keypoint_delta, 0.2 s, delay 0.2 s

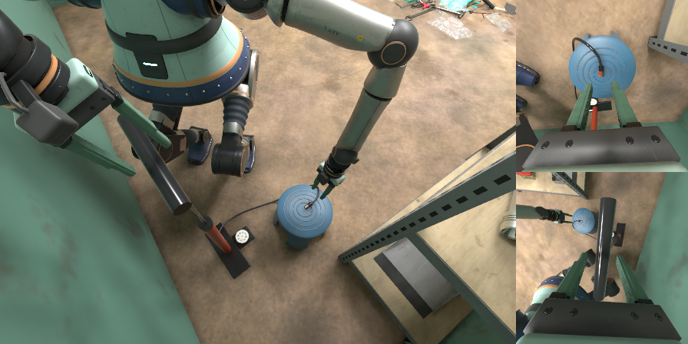R -177 299 186, 26 96 6, -78 24 -58, 55. L 192 815 338, -14 99 -10, 56 0 -83, 36. Camera 1117, -3 89 46, 100 3 0

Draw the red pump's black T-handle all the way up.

R483433496500500500500500500 L500500500
